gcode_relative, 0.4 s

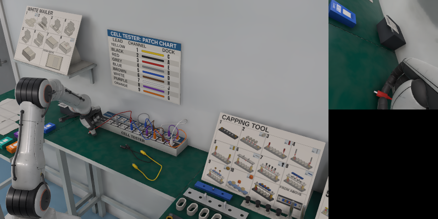R 713 106 2, 15 -24 -96, 85 53 0, 0, tips 24 51 153, 26 79 156, 9 62 90, -14 59 81, -31 59 73. Base. Camera -620 -691 983, 83 26 -49, 29 -96 -1

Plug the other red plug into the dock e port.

G91 G1 X0.4 Y0.5 Z18.4
M100 (middle) 0.0 1.0 -0.3
